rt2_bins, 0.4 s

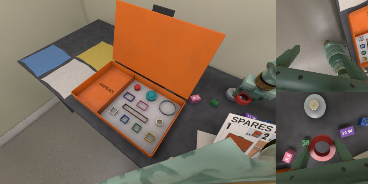R 281 -573 127, 9 -12 -99, -81 -59 -1, 61. L 438 364 401, 0 0 -100, 0 -100 0, 110. Base. Head -17 54. Camera 118 -22 617, 56 -17 -81, -29 -96 0

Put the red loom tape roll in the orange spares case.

0 130 149 189 134 132 126 127 128 128 128 128 128 128 0 128 128 128 128 128
